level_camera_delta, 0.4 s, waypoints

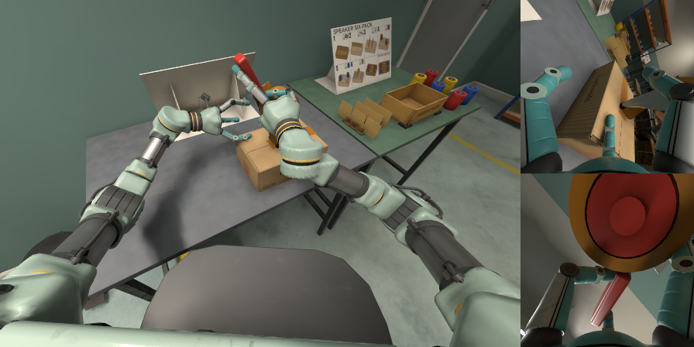R 22 271 507, -24 -6 97, -93 31 -21, 121, tips 0 5 129, 81 46 141, -92 56 131. L -59 430 602, 88 26 41, 23 -97 12, 110, tips 0 64 147, 55 -32 146, -55 -25 147. Base. Head 3 50. Camera 568, 0 77 64, 100 0 0

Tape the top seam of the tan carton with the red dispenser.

R421515462505499488505t500513486i501503499m505490508 L501504501501500501504t500500500i499500500m498490499 B500500500
